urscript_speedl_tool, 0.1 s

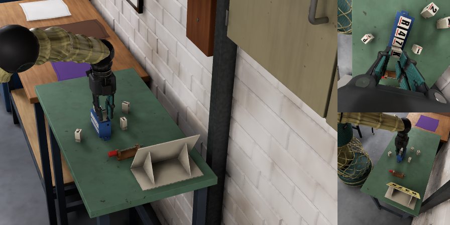R -204 1062 1633, 0 100 0, 92 0 39, 23. Camera 1166, 1 54 84, 100 -2 0

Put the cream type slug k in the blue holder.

speedl(in_tool([0.003, -0.001, 0.026, 0.00, 0.00, 0.00]), a=5)
rq_move(255)
